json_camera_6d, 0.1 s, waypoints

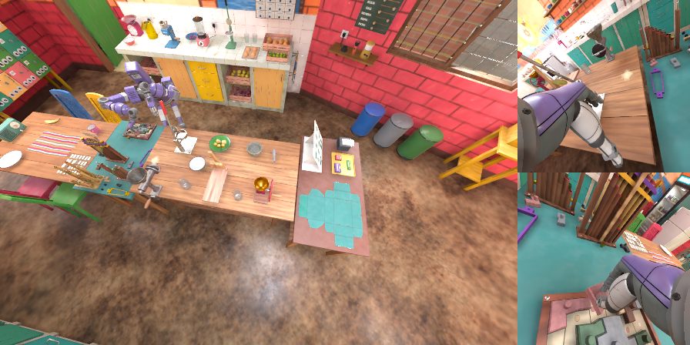R -1330 -448 1880, 2 47 88, -71 63 -32, 2, tips 15 35 124, 16 60 125, 6 45 63, -10 43 56. L -1009 -595 1681, 1 46 89, -33 -84 44, 96, tips 15 12 123, 21 -106 124, 4 -106 125, -13 -107 122. Base. Camera 2298, -1 -46 -89
{"right": {"position": [-1.330, -0.448, 1.880], "rotation": [0.708, 0.617, -0.345, -0.706, 0.632, -0.319], "gripper": 0.002, "thumb": [0.015, 0.035, 0.124], "index": [0.016, 0.060, 0.125], "middle": [0.006, 0.045, 0.063], "ring": [-0.010, 0.043, 0.056]}, "left": {"position": [-1.009, -0.595, 1.681], "rotation": [-0.944, 0.297, -0.144, -0.329, -0.836, 0.440], "gripper": 0.096, "thumb": [0.015, 0.012, 0.123], "index": [0.021, -0.106, 0.124], "middle": [0.004, -0.106, 0.125], "ring": [-0.013, -0.107, 0.122]}, "base": [0.000, 0.000, 0.000]}

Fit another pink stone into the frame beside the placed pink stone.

{"right": {"position": [-1.338, -0.453, 1.884], "rotation": [0.583, 0.716, -0.383, -0.812, 0.521, -0.262], "gripper": 0.000, "thumb": [0.016, 0.046, 0.120], "index": [0.017, 0.048, 0.121], "middle": [0.006, 0.044, 0.064], "ring": [-0.010, 0.042, 0.057]}, "left": {"position": [-1.010, -0.595, 1.681], "rotation": [-0.944, 0.296, -0.144, -0.329, -0.836, 0.439], "gripper": 0.096, "thumb": [0.015, 0.012, 0.123], "index": [0.021, -0.106, 0.124], "middle": [0.004, -0.106, 0.125], "ring": [-0.013, -0.107, 0.122]}, "base": [0.000, 0.000, 0.000]}
